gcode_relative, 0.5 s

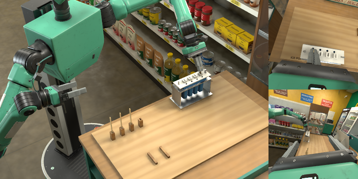R 425 -282 376, 39 92 -7, 86 -34 38, 110. L 620 323 174, 51 -20 -84, -36 -93 0, 1. Base. Camera 1349 -999 1316, -51 57 -64, 78 63 -5

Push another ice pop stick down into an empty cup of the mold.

T2 G91 G1 X-3.9 Y1.7 Z7.1 A0.1 B-0.1 C0.0 S13.7
